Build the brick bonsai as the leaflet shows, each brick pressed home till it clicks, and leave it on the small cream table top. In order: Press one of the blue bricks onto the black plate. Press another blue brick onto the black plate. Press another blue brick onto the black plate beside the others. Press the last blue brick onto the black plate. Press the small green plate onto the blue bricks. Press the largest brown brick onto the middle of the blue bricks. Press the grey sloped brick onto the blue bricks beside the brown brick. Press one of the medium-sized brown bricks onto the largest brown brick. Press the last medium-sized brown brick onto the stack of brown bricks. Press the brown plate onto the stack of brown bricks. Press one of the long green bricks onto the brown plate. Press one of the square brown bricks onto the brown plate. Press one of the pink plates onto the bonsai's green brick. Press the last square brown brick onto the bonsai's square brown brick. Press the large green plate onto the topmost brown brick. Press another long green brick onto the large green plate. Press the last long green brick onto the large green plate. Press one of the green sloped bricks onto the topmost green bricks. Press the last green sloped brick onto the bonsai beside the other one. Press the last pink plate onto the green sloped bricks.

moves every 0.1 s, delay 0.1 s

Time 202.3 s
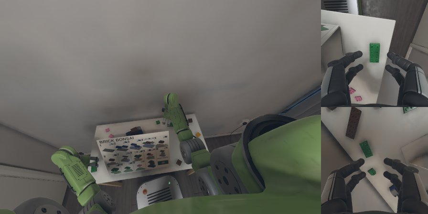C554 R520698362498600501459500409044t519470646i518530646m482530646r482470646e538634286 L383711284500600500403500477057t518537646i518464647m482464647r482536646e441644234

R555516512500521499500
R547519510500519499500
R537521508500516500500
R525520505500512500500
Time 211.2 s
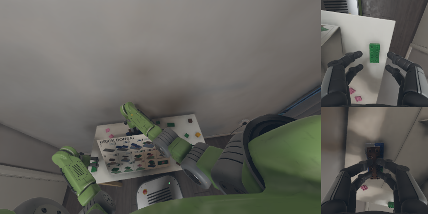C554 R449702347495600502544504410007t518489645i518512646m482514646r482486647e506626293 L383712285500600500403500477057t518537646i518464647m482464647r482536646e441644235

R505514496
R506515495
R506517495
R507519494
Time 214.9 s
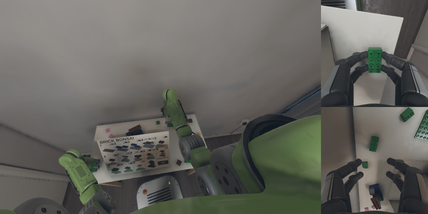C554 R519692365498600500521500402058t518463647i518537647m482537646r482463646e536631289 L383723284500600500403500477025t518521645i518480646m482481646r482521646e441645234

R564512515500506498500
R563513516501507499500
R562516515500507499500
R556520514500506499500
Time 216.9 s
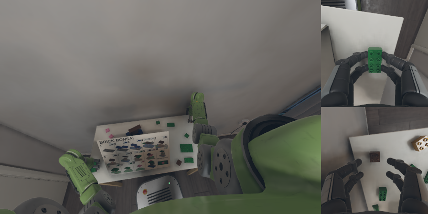C554 R562712376500600500506500400058t518463647i518537647m482537646r482463646e550630302 L383724284500600500403500477025t518521645i518480646m482481646r482521646e440645234

hold
hold
L499491500
L497481502500499500500
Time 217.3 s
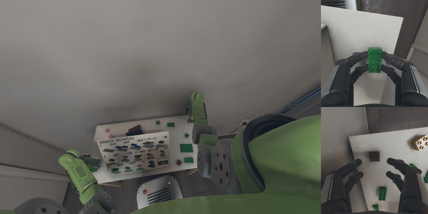C554 R562712376500600500506500400058t518463647i518537647m482537646r482463646e550630302 L383722284500600500403500477025t518521645i518480646m482481646r482521646e441645234

L493467509500498500500
L490456518500498500500
L490449527499497500500
L493446535499496500500
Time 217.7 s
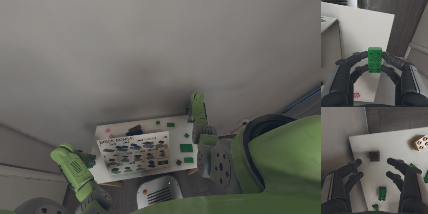C554 R561712376500600500506500400058t518463647i518537647m482537646r482463646e550630302 L379705291500600500404500473025t518521645i518480646m482481646r482521646e436643239

L502450541500495500500
L511454546500495500500
L522462547500495500500
L531469548500495499500
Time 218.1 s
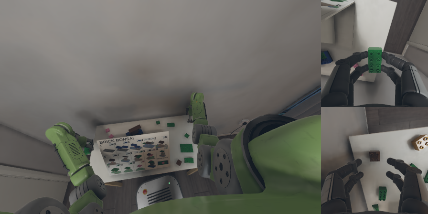C554 R562712376500600500506500400058t518463647i518537647m482537646r482463646e550630302 L384686310499600500406499466025t518521645i518480646m482481646r482521646e431637250

L540479546500495499500
L547486544500495500500
L552495539500496500500
L554500536501497499500
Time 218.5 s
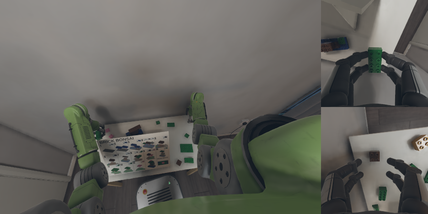C554 R562712376500600500506500400058t518463647i518537647m482537646r482463646e550630301 L403680329499600499408498460025t518521645i518480646m482481646r482521646e434634260

L556507532501497499500
R500499499 L558512528501497499500
L558518524
L557521521
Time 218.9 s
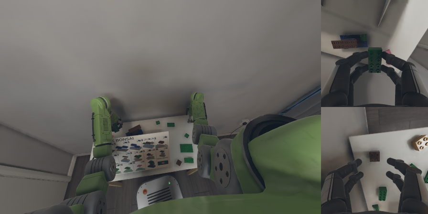C554 R562712376500600500506500400058t518463647i518537647m482537646r482463646e550630301 L427684342499600499410499456025t518521645i518480646m482481646r482521646e441634267

L553523516
L546523511
L535521506
L525517504
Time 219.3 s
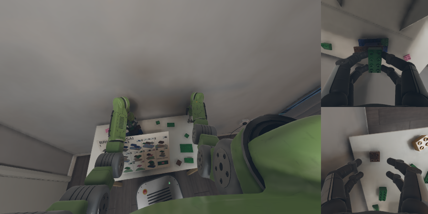C554 R561712375500600500506500400058t518463647i518537647m482537646r482463646e550630301 L447694347499600499410499456025t518521645i518480646m482481646r482521646e448634271

L515512501
L509508499
L505506499
L503504499
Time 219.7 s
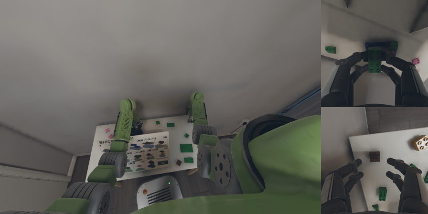C554 R561712376500600500506500400058t518463647i518537647m482537646r482463646e550630301 L453698348500600499410499456025t518521645i518480646m482481646r482521646e450634271

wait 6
L499499499
hold
hold
hold
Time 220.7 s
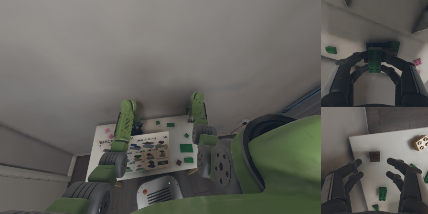C554 R561712376500600500506500400058t518463647i518537647m482537646r482463646e550630301 L453699348500600499410500456025t518521645i518480646m482481646r482521646e450635271

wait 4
L499500500500498500500
L499500501500495500500
L499501502501495500500
L499503500
L499504499
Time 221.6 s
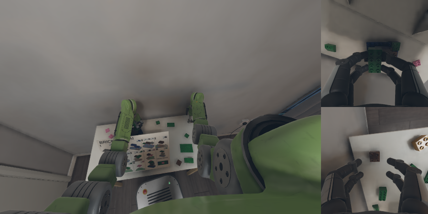C554 R561712376500600500506500400058t518463647i518537647m482537646r482463646e550630301 L453699349500600500412500452025t518521645i518480646m482481646r482521646e450634272

L499504498
L499504498
L499505498
L499507497
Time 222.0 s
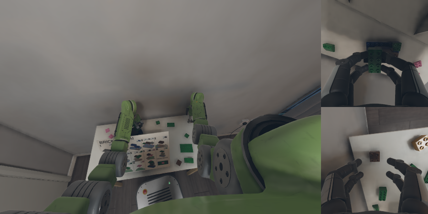C554 R561712376500600500506500400058t518463647i518537647m482537646r482463646e550630302 L453701349500600500413500452025t518521645i518480646m482481646r482521646e449635272

L499509496
L499510496499500500500
L499510495
L499512494
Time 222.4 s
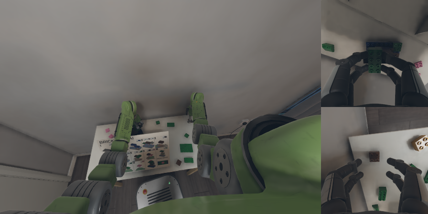C554 R561712376500600500506500400058t518463647i518537647m482537646r482463646e550630302 L452702350500600501413500451024t518521645i518480646m482481646r482521645e449635272

L499515493
L499517492
L499519492
L499500501500500500500
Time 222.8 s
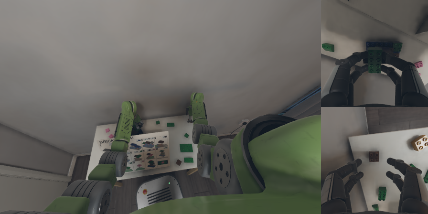C554 R561712376500600500506500400058t518463647i518537647m482537646r482463646e549630303 L452702351500600502412501452024t518521645i518480645m482481645r482521645e449635273

L499500500
hold
hold
hold
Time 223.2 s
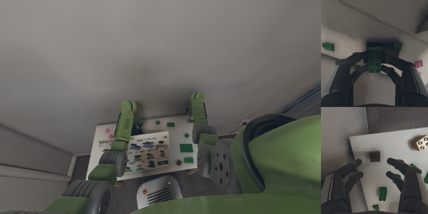C554 R561712376500600500506500400058t518463647i518537647m482537646r482463646e550630301 L452701350500600501413500452024t518521645i518480645m482481646r482521645e450635271

hold
hold
L499501498
hold
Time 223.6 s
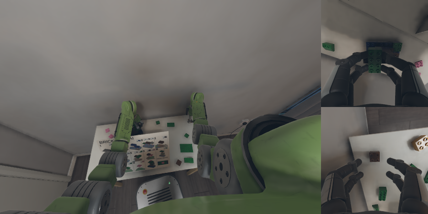C554 R561712376500600500506500400058t518463647i518537647m482537646r482463646e550630302 L452702350500600502412500452024t518521645i518480645m482481646r482521645e449635272

hold
hold
R499505498t500505500i500495500m500495500r500505500
R498512498
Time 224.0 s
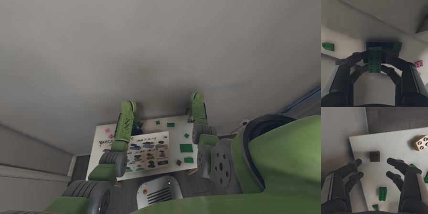C554 R561713376500600500506500400058t518463647i518537647m482537646r482463646e550630302 L452702350500600501413500452024t518521645i518480645m482481646r482521645e449635272

R498516498t500505500i500495500m500495500r500505500
R498517499t500504500i500495500m500495500r500505500
R498516498t500504499i500494499m500494499r500506499
R499513498t500514496i500480495m500481495r500519495
